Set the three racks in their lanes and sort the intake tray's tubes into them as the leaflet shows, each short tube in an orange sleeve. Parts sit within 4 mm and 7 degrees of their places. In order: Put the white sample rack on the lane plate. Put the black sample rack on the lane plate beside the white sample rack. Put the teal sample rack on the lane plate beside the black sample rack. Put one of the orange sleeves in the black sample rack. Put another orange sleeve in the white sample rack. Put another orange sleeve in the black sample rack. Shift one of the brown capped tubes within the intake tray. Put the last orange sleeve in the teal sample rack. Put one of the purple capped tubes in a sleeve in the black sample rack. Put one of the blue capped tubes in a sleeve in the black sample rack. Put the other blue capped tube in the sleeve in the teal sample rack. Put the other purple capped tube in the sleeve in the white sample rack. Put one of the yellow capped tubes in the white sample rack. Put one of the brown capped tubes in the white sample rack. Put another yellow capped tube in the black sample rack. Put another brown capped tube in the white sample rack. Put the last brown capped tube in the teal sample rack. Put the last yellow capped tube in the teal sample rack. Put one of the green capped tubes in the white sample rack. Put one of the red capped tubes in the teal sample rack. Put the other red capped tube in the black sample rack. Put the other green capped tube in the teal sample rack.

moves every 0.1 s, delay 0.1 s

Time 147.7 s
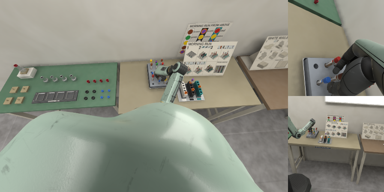C564 R532684377511598514421500561012t519535649i521578650m508553590r487548579e520654280

R500515500t500505500i500495500
R500507500t500505500i500494500
R500502499t500505500i500495500
Rt500502500
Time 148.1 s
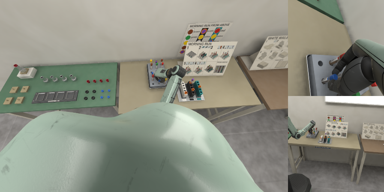C564 R532690377511598514421500562004t519540649i521572651m508553590r487548579e520655279

Rt501503499i501496499m500500499r500500499
Rm500500497r500501497
Rm500500496r500500497
R500499500i500498499m500500496r500501497
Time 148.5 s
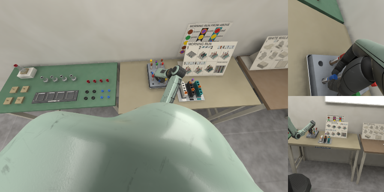C564 R532690377511598514421500562003t519540649i522571651m508553587r487549577e519655278

R500490500
R500480501
R500473501
R500469500
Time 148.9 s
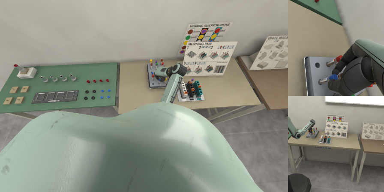C564 R532682377511598514421500562003t519540649i521571650m508553585r487549575e520654280

R502461499
R506456498499501500500
R518462496499502500500
R531473492499503500500
